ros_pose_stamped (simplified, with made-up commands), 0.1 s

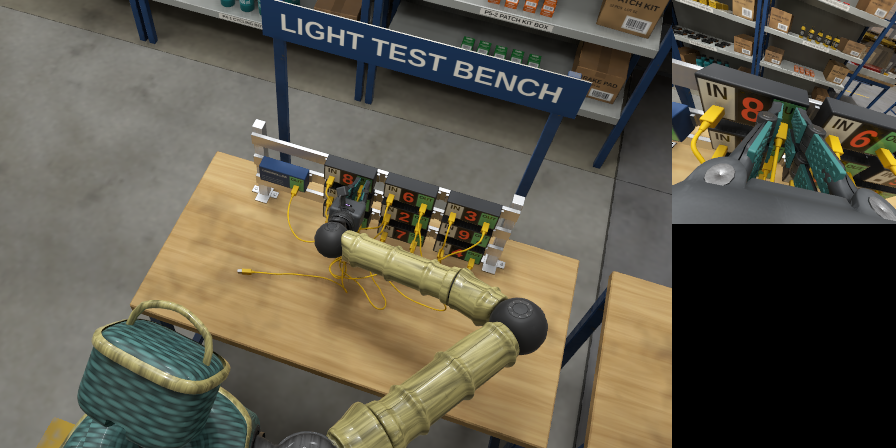R 862 -255 1123, 91 -23 -34, -24 -97 0, 15. Base. Camera -192 -264 2591, 54 4 -84, 11 -99 3
pose: {position: {x: 0.8624, y: -0.2552, z: 1.1233}, orientation: {x: 0.811, y: -0.099, z: 0.572, w: 0.069}}
gripper: {position: 0.0150}
base: {forward: 0.0000, left: 0.0000, turn_left: 0.000}

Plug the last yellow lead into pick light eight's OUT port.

pose: {position: {x: 0.8609, y: -0.2546, z: 1.1238}, orientation: {x: 0.811, y: -0.099, z: 0.573, w: 0.069}}
gripper: {position: 0.0359}
